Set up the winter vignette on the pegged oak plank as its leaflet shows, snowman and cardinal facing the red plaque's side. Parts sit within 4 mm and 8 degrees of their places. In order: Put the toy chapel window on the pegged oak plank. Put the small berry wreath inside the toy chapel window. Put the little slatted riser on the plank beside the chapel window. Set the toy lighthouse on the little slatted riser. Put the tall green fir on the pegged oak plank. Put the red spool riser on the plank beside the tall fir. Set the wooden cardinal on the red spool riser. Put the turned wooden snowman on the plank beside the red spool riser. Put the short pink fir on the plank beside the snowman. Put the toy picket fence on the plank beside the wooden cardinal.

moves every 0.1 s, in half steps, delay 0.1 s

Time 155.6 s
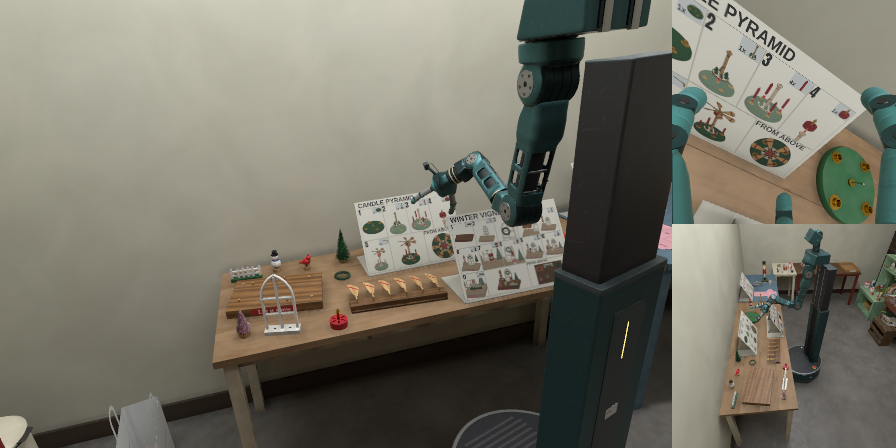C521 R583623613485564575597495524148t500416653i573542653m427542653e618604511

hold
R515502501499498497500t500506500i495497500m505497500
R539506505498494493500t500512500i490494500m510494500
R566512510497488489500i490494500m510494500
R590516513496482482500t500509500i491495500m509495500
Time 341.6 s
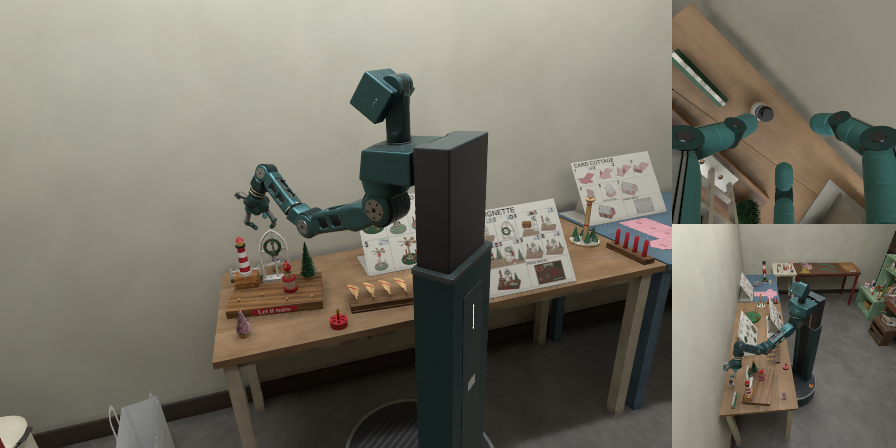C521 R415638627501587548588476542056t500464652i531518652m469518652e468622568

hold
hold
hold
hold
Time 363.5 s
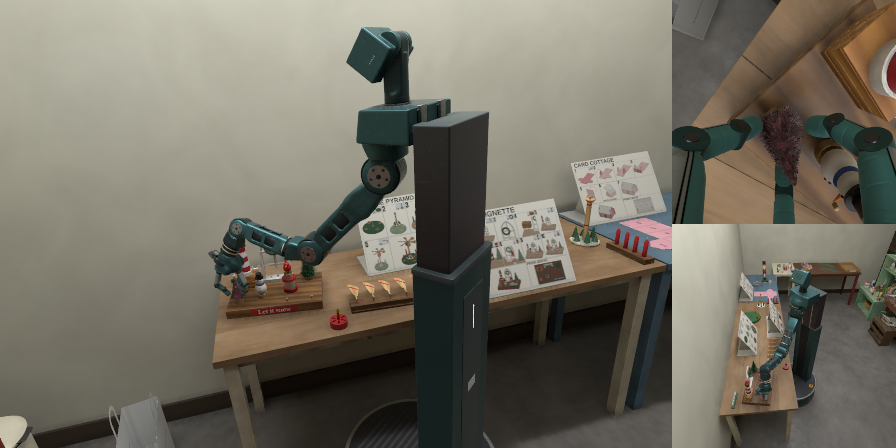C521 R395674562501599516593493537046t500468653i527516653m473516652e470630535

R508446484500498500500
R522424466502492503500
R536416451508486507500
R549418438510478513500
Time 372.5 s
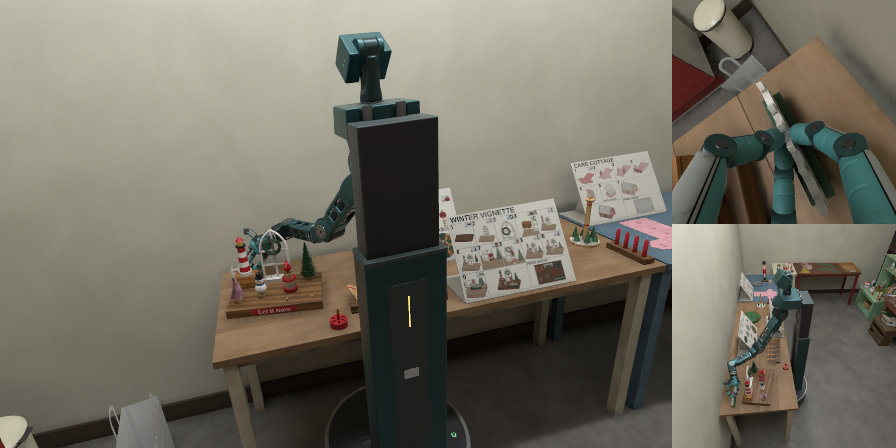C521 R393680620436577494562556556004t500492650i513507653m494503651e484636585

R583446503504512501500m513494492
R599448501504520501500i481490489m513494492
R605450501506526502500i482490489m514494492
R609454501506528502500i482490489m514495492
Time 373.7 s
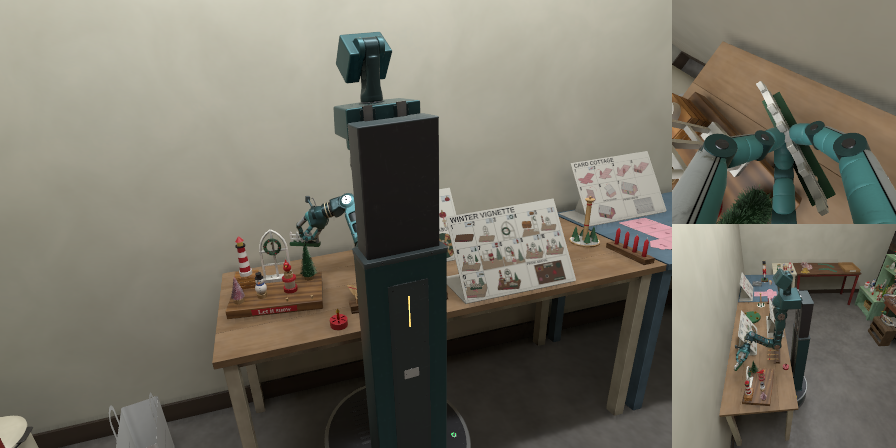C521 R458653623444574536583551524003t500492650i513507652m494504651e518654552

R516496501i481491488m514496492
Ri481491488m514496492
R499500502i481491488m514497492
Ri481491488m514497492
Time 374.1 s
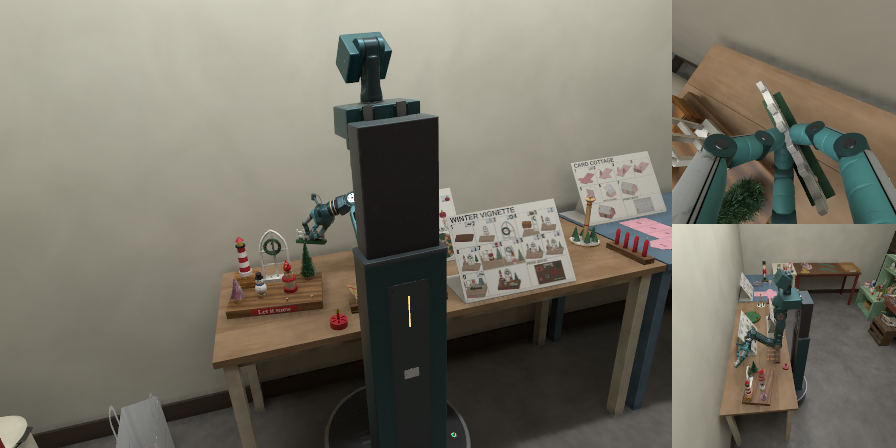C521 R460652623444574537583550524003t500492650i513507652m494504651e518654551

Ri481491488m514497492
Ri480491488m514497492 B496500498
Ri480491488m514497492 B486500491
Ri480491488m514497492 B472500481
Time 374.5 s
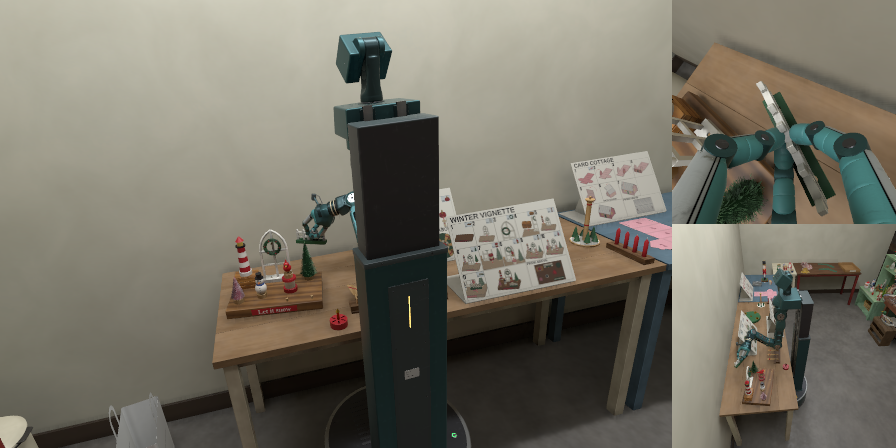C521 R461653622445575537583550523003t500492650i513507652m494503651e519654549

Rt501507497i480491488m514497492 B458501471
Rt501506497i480491488m514497492 B447502463
Rt501506497i480491488m514497493 B441502460
R500498498t501507497i480491488m514498493 B440502461
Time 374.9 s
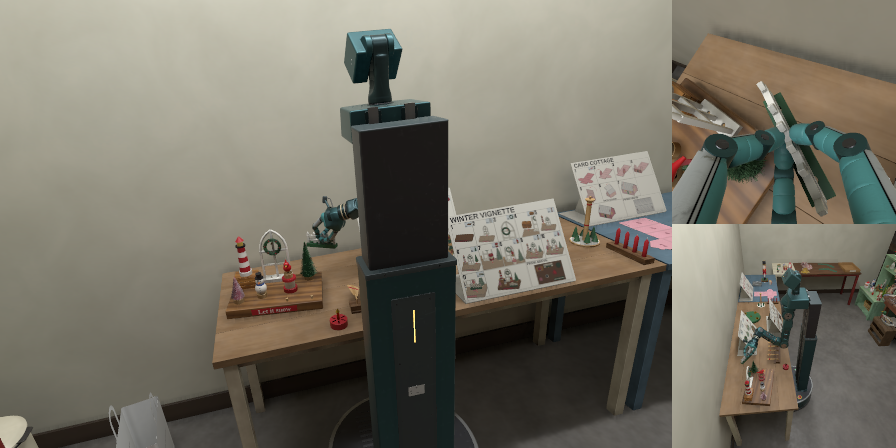C521 R475652606448574542585551515004t500492651i513507652m494503651e525654529

Rt501507497i480491488m514498493 B444502464
Rt501507497i480491488m514498493 B452502468
R499502504t501506496i480491488m515498492 B462501475
Rt501506496i480491488m515498492 B476501485
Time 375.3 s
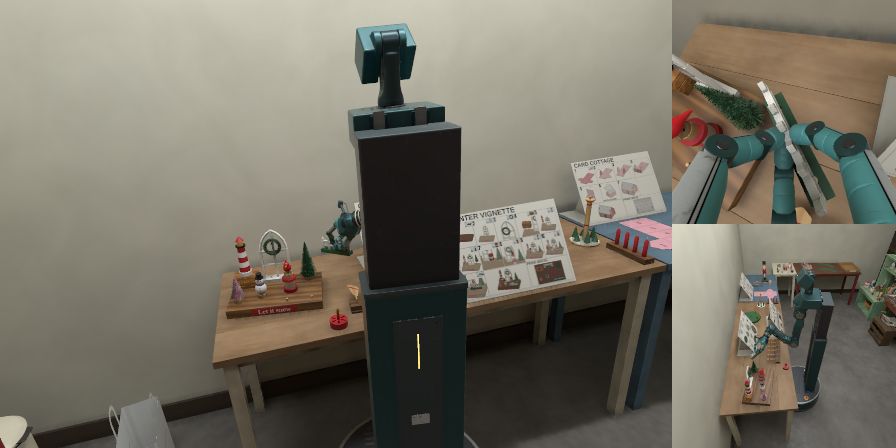C521 R487652590453574548586550506004t500492651i513507652m494504651e530654508

Rt501506496i480491487m515498492
R497504506t501506497i480491488m514498493
Rt501506497i480491488m514498493
Rt501506497i480491488m514498493
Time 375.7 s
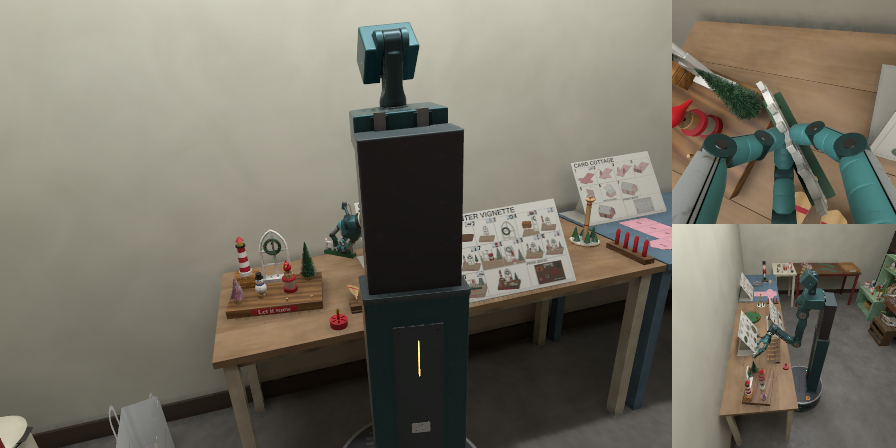C521 R488653589453575548586550505004t500492650i513507652m494504651e530654506

Rt501506497i480491488m514498493
R500496496500500500500t501506497i480491488m514498493
Rt501506497i480491488m514499493
Rt501506497i479491487m514499492
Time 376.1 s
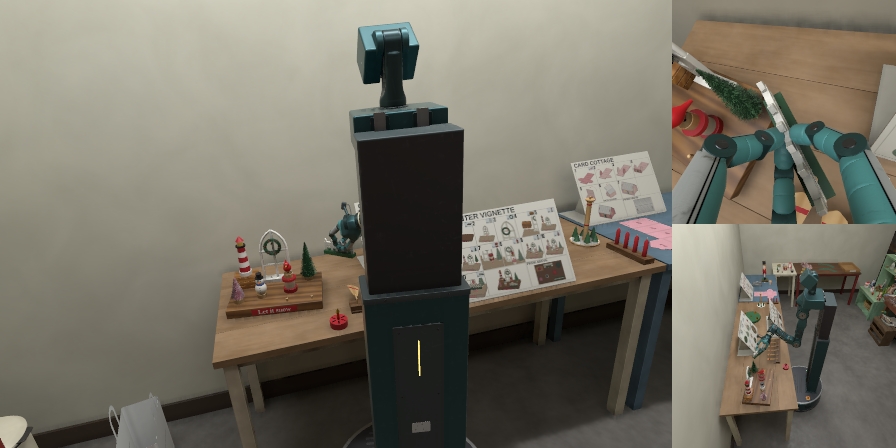C521 R488652588453575548586550505004t500492650i513507652m494504651e530654506

Rt501506497i479491487m514499492
Rt501506497i479491487m514499493
Rt501506497i479491487m514499493 E503501
Rt501506497i479491487m514499493 E521502
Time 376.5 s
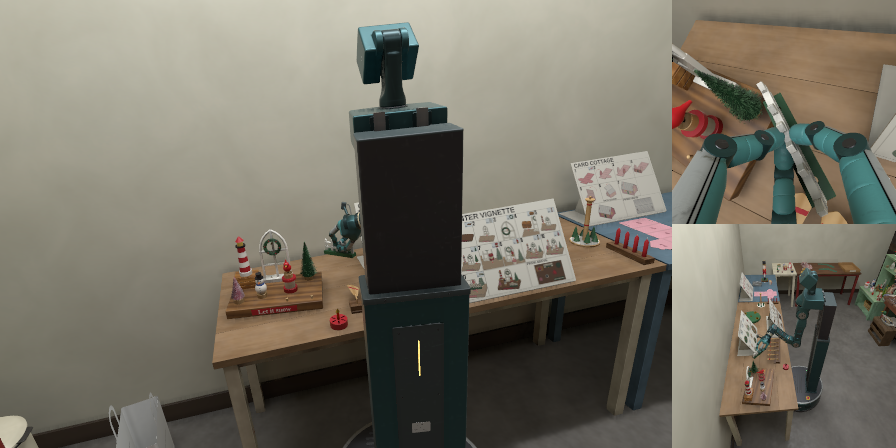C521 R488652588453575548586550505004t500492650i513507652m494504651e530654506

Rt501506497i479491487m514499493 E551505
Rt501506497i479491487m514499493 E584508
Rt501506497i479491487m514499493 E604510
Rt501505497i479491487m514499493 E605510
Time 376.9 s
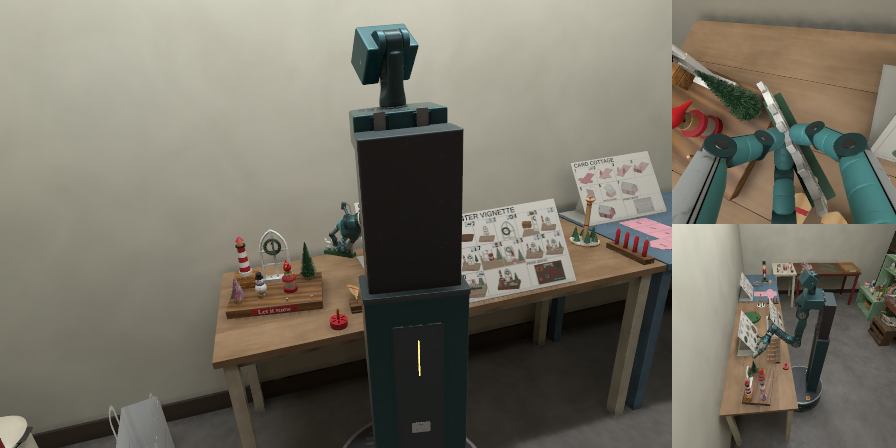C521 R488652588453575548586550505004t500492650i513507652m494504651e530654506

Rt501505497i479491487m514499493 E585508
Rt501505498i479491487m514499494 E552505
Rt501505498i479491487m514499494
Rt501505498i479491487m514499494
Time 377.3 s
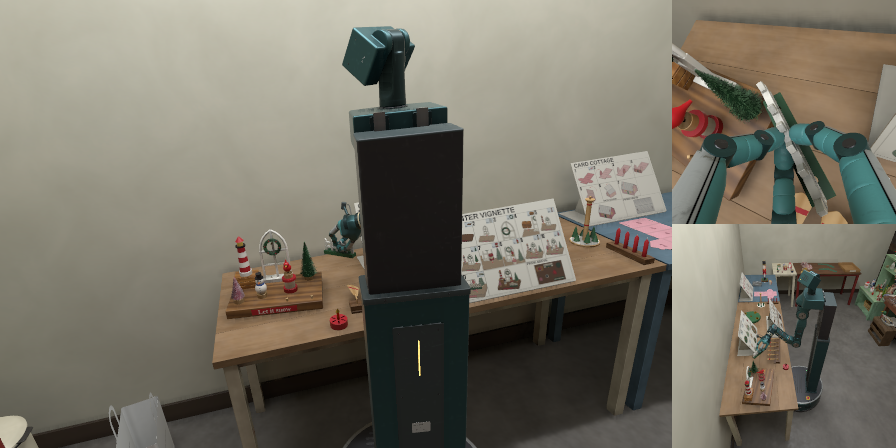C521 R488652588453575548586550505004t500491651i513507652m494504651e530654506

Rt501506497i479491487m514499493
Rt501506497i479491487m514499493
Rt501506497i479491487m514499493
Rt501505497i479491487m514499493
R496502492500498500500t501505497i479491487m514499493
R487506466500492500500t501505498i479491487m514499493
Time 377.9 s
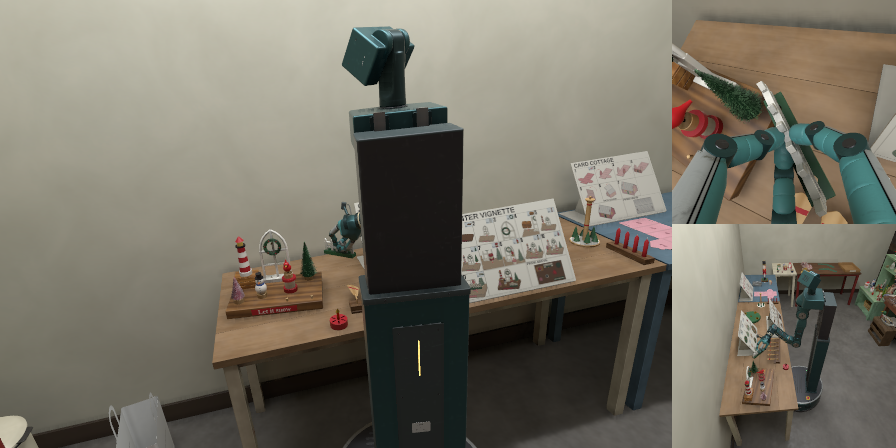C521 R488652588453575548586550505004t500491651i513507652m494504651e530654506

R474510437500484500500t501505498i479491487m514499493
R462514411500474500500t501505498i478491487m514499493
R448518397499464502500t501505497i478491487m514499493
R434520398500458503500t501505497i478491487m514499493
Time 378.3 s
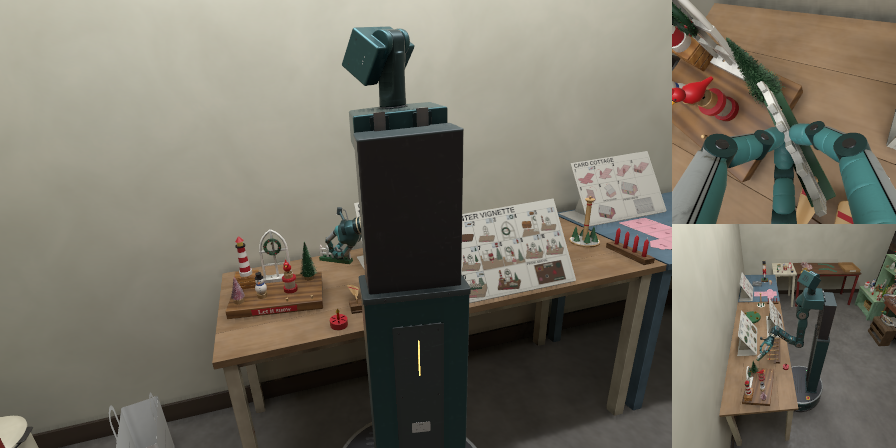C521 R481655573447575540585550518004t500491651i513507652m494504651e530654495

R422522409499454504500t501505497i478491486m514499493
R408522426497454503500t501505497i478491486m514499493
R397524445499456502500t501505497i478491486m514499493
R391534462499464502500t501505498i478491487m514499493
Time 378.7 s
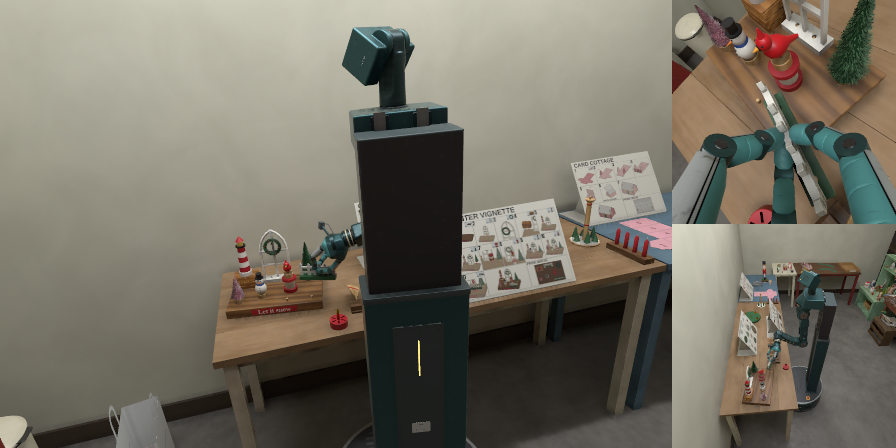C521 R463659554436574521574552543004t500491650i512507652m494504651e532654494

R402544473499474502500t501505498i478491487m514499493
R435550485499486502500t501505498i478491487m514499493
R465546495t501505497i478491486m514499493
R487528500t501505497i478491486m514499493
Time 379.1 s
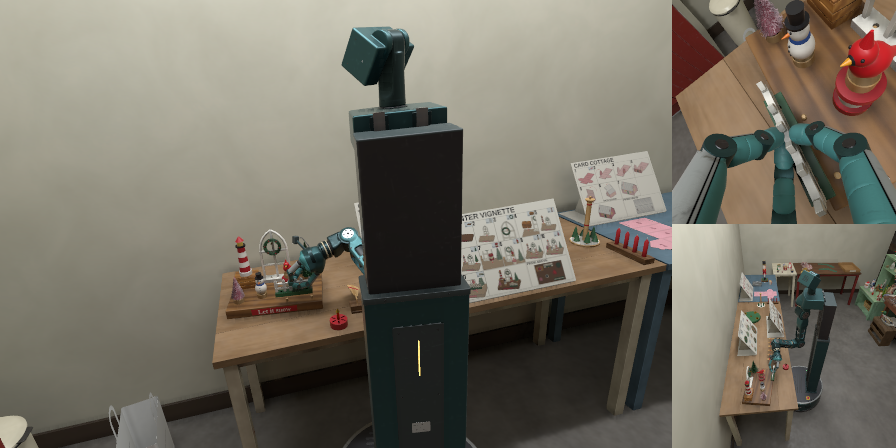C521 R446669549433574509566552554004t500491651i512507652m494504651e531654499

R497508500t501505497i478491486m514499493
Rt501505498i478491487m514499493
Rt501505498i478491487m514499493
R503500505t501505498i478491487m514499493
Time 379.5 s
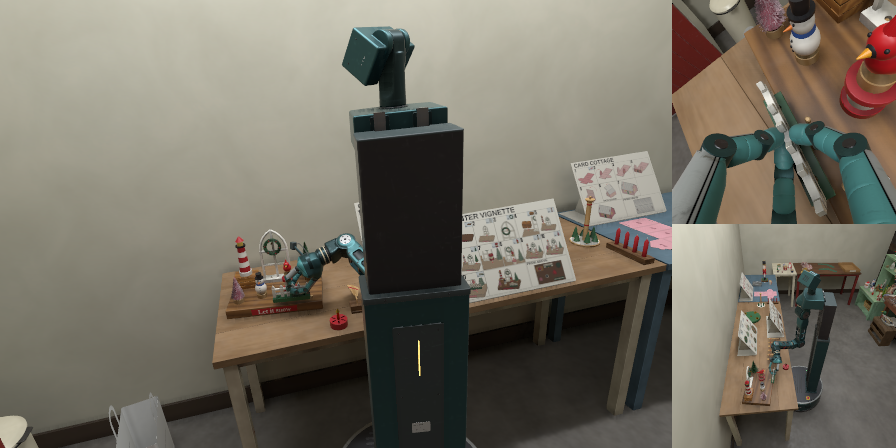C521 R445671548433573510565553554004t500491651i512507652m494504651e531654499

R518502523t501505497i478491486m514499493
R527502536497498500500t501505497i478491486m514499493
R524502533t501505497i478491486m514499493
R516502524t501505498i478491487m514499494
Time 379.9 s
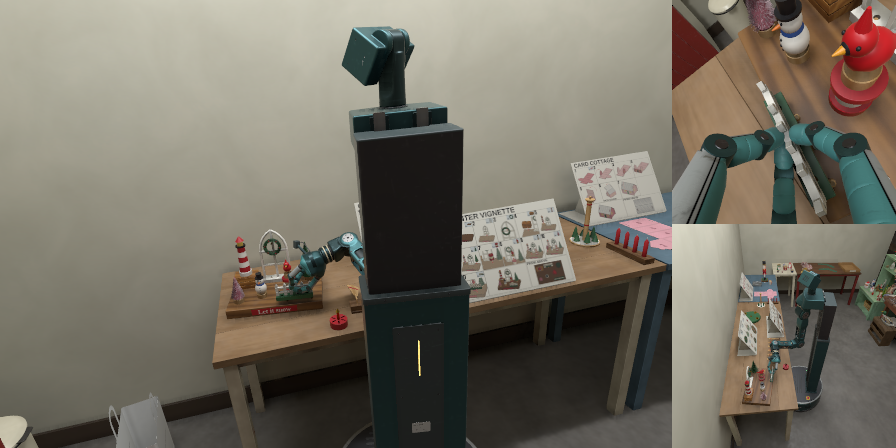C521 R449671553432573508565554554004t500491650i512507652m494504651e529654502

R508502512t501505498i478491486m514499493
Rt501505498i478491487m514499493
Rt501505498i478491487m514499493
Rt501505497i478491486m514499493
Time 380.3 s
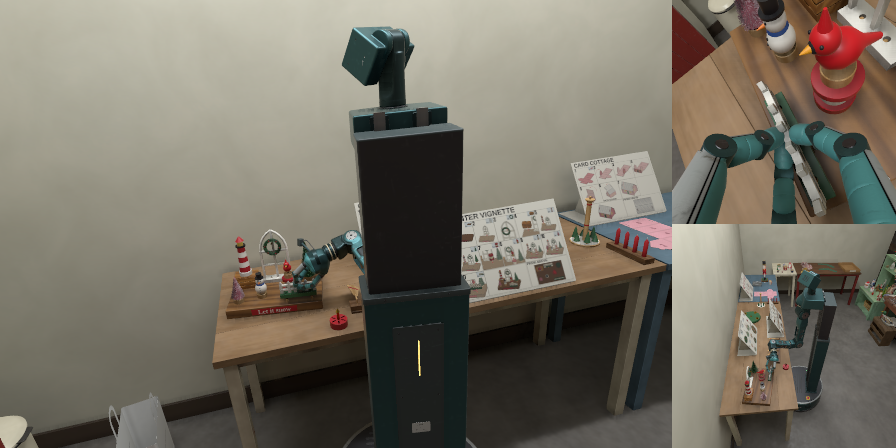C521 R451672556433573508565553554004t500491651i512507652m494504651e529654503

Rt501505497i478491486m514499493
R500502500t501505497i478491486m514499493
R498506499t501505498i478491487m514499493
R500508497t501505498i478491487m514499493
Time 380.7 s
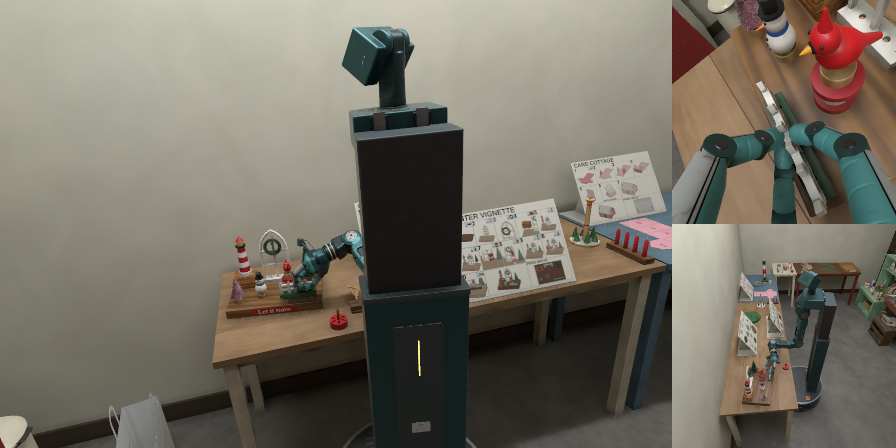C521 R451672556433574508565553554004t500491651i512507652m494504651e529654502

R501510498t502505498i478491487m514499493
R502512501t502505497i478491486m514499493
R500512500t502505497i478491486m514499493
R500510500t502505497i478491486m514499493
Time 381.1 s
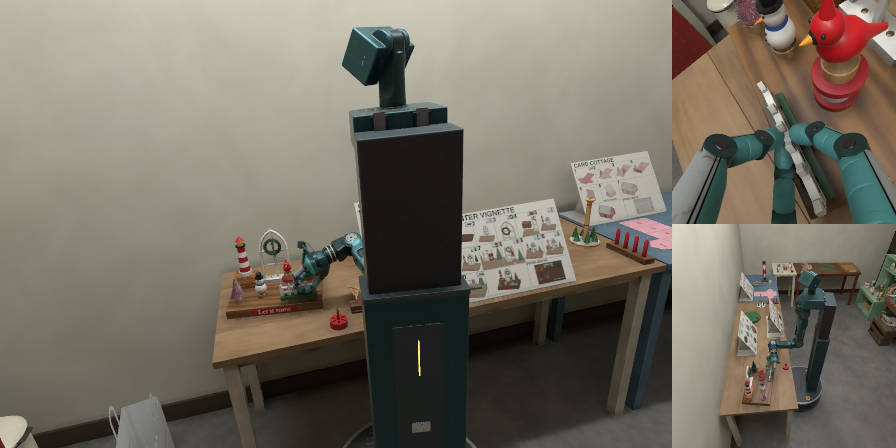C521 R451675555433574508565553554004t500491651i512507652m494504651e529654502

R500510500t502505498i478491487m513499494
R500508500t502505498i478491487m513499494
Rt502505498i478491487m514499493
Rt502505497i478491486m514499493
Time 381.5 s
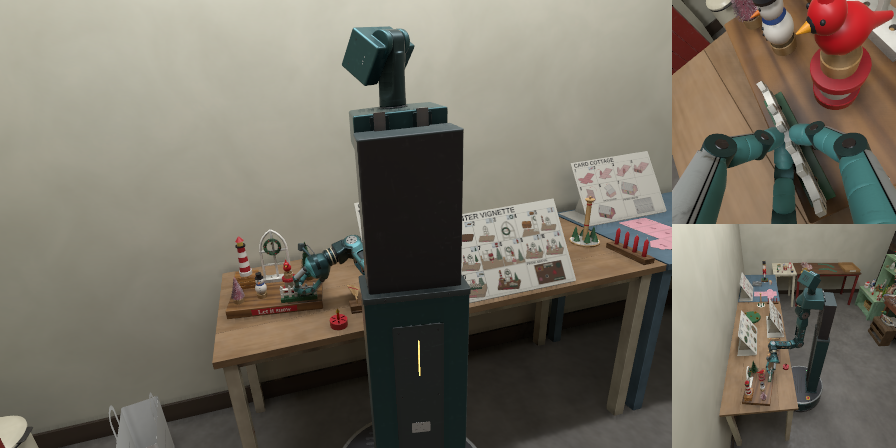C521 R451676555433573508565553554004t500491651i512507652m494504651e529654502

Rt502505497i478491486m514499493
Rt502505498i479492488m512497494
Rt501502499i490496495m506500497
Rt500500501i500500501m500500501
Rt500499500i501500500m499501500
R499502502t500498500i501501500m498501500
Rt500497500i501501499
Rt500496500i502501499m496502500
Rt500489500i508504499m487508501
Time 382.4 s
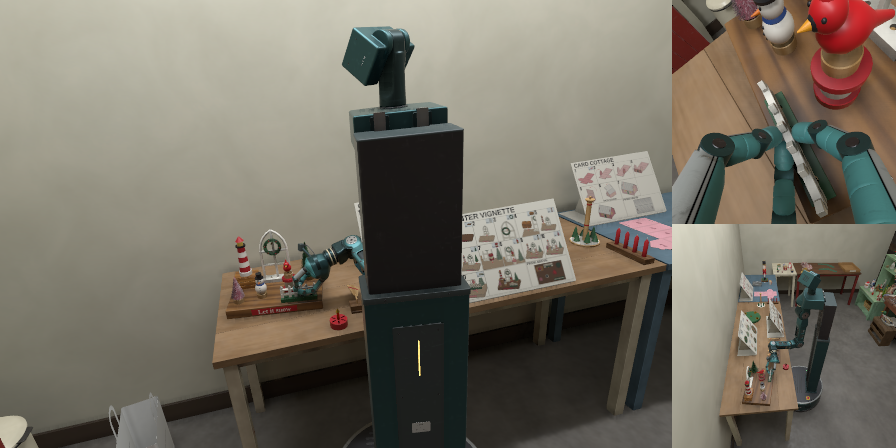C521 R451676555433573508565553554009t500488651i515509653m493504651e529654502

Rt500485501i512507500m479512501
Rt500487501i509505500m481511501
Ri504502501m491505501
Rm499501501
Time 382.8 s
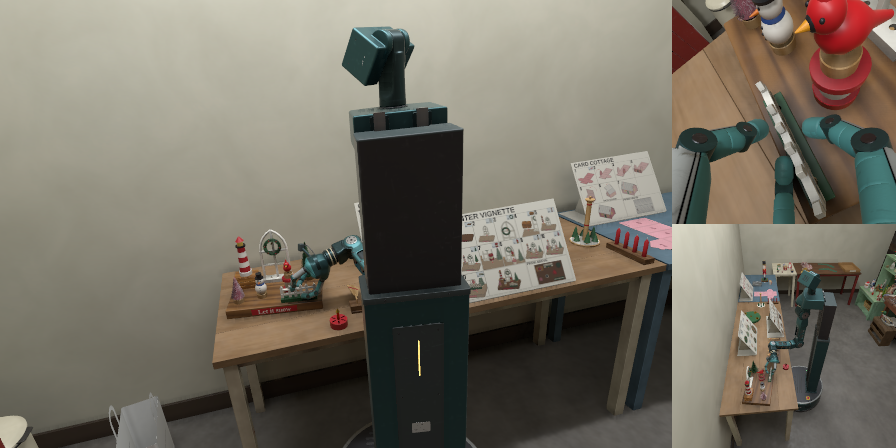C521 R450677556433574508565553554040t500474652i525514652m474515652e529654502

Rt500499500
Rm502499500
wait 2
R514482496
R530460492t500497500i502501499m498501500
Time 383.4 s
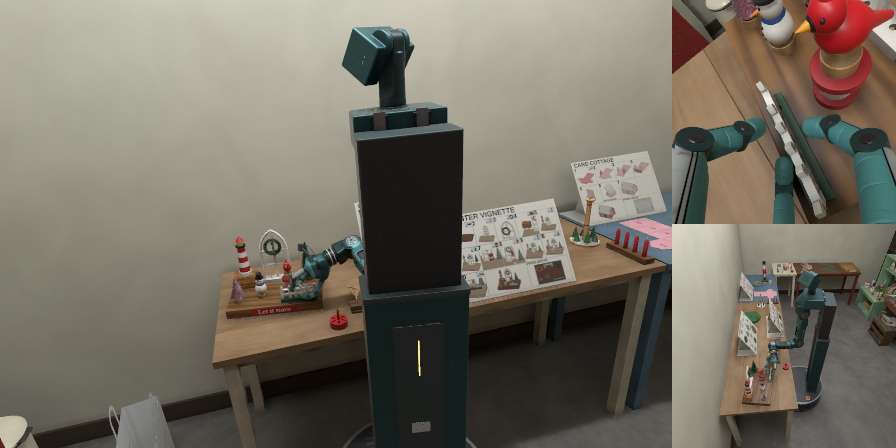C521 R451676555433574508565553554040t500472652i525514653m475514652e529654502

R544436482t500491500i507504499m493504500
R550420471t500489500i509505500m491505500
R548412464t500492500
R542412462
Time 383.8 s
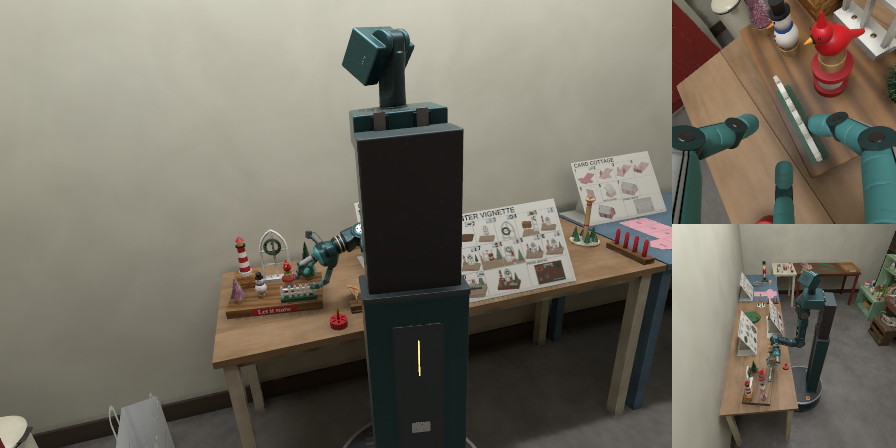C521 R461659550433573508565553554059t500462652i532519652m468519652e531654498

R534426466
R524442471
R514466483
hold
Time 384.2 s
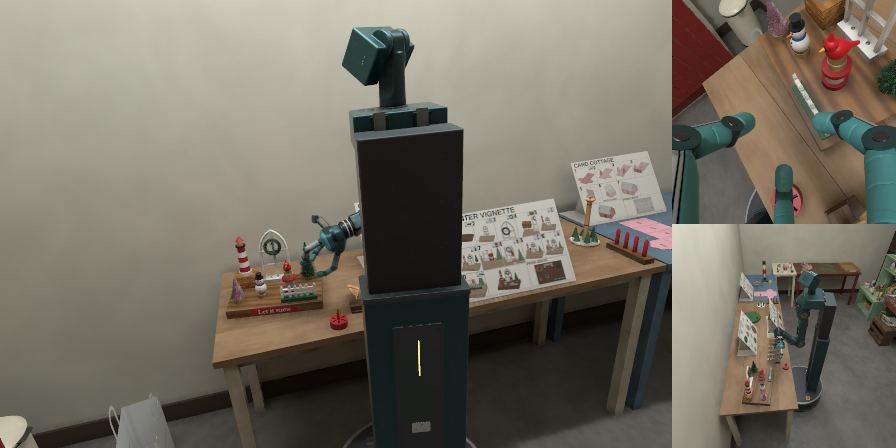C521 R467647544433574508565553554061t500461652i533519653m466520652e530654498

hold
hold
hold
hold
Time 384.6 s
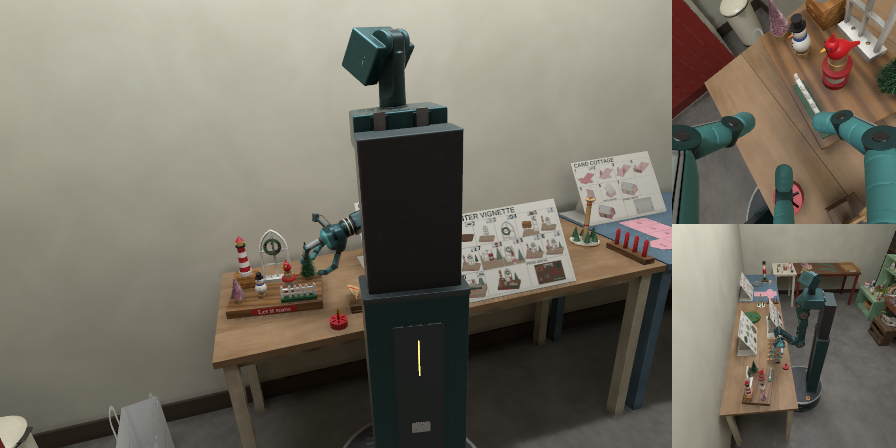C521 R467647544433574508565553554061t500461652i533519653m466520652e530654498

hold
hold
hold
hold
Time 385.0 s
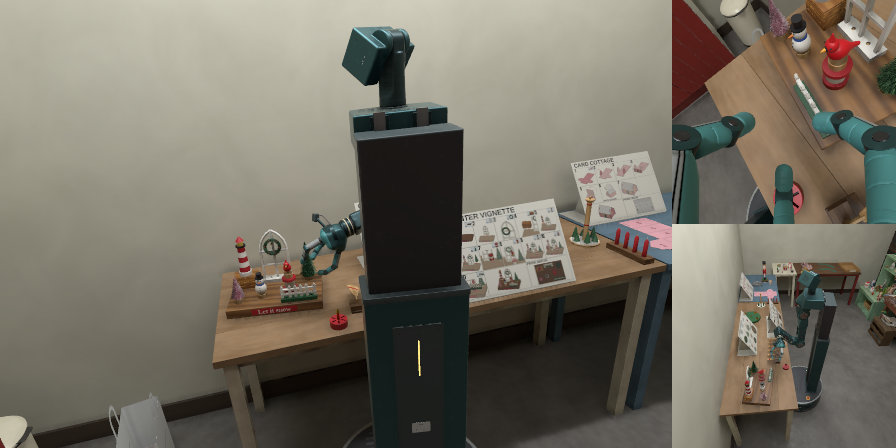C521 R467647544433573508565553554061t500461652i533519653m466520652e530654498

hold
hold
hold
hold
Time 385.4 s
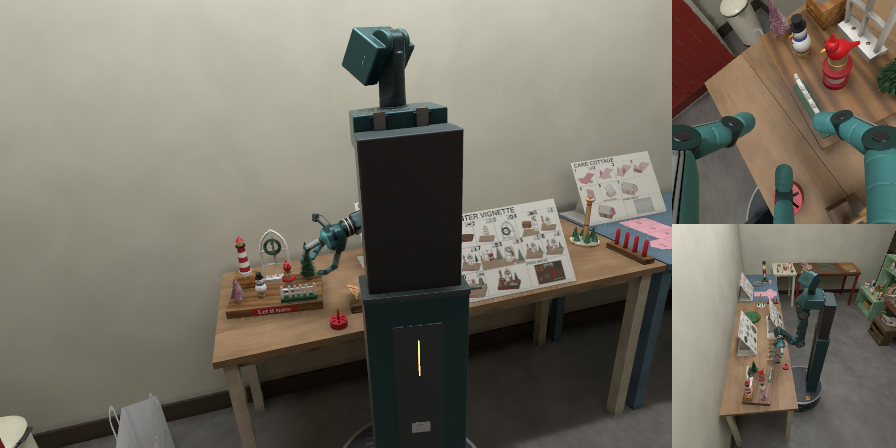C521 R467647544433573508565553554061t500461652i533519653m466520652e530654498

done
